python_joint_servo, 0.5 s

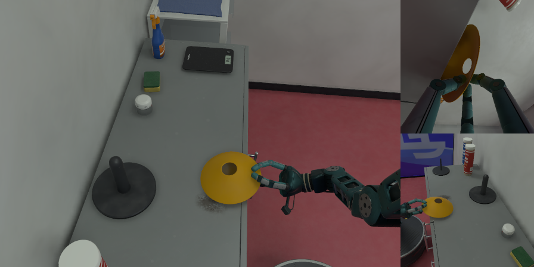R joints 40 3 50 71 -70 -123, 435 16 44, 69 69 23, -16 -16 97, 8, tips 0 -11 154, 11 6 153, -11 6 153. Torso joints 751. Camera 128 501 891, 49 -41 -77, -63 -78 1
arm.servo_j([0.696, 0.051, 0.866, 1.241, -1.224, -2.146])
arm.gripper.move(0.008)
arm.move_thumb(0.000, -0.011, 0.154)
arm.move_index(0.011, 0.006, 0.153)
arm.move_middle(-0.011, 0.006, 0.153)
torso.move(0.751)

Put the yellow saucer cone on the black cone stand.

arm.servo_j([0.618, -0.054, 1.188, 1.348, -1.293, -1.951])
arm.gripper.move(0.021)
arm.move_thumb(0.000, 0.017, 0.134)
arm.move_index(-0.017, -0.010, 0.130)
arm.move_middle(0.017, -0.010, 0.130)
